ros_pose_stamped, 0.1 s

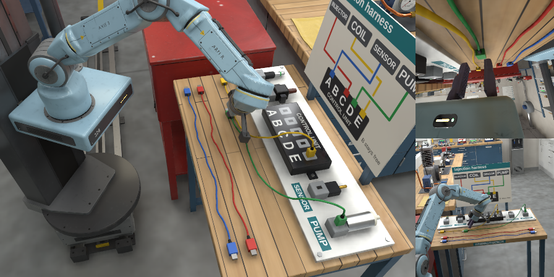R 610 49 43, -36 41 -84, -75 -66 -1, 29. Base. Camera 785 -687 744, -22 64 -73, 95 33 1
pose: {position: {x: 0.6095, y: 0.0487, z: 0.0434}, orientation: {x: -0.874, y: 0.393, z: 0.258, w: 0.120}}
gripper: {position: 0.0288}
base: {forward: 0.0000, left: 0.0000, turn_left: 0.000}

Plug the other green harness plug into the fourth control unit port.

pose: {position: {x: 0.6053, y: 0.0514, z: 0.0424}, orientation: {x: -0.873, y: 0.397, z: 0.257, w: 0.121}}
gripper: {position: 0.0248}
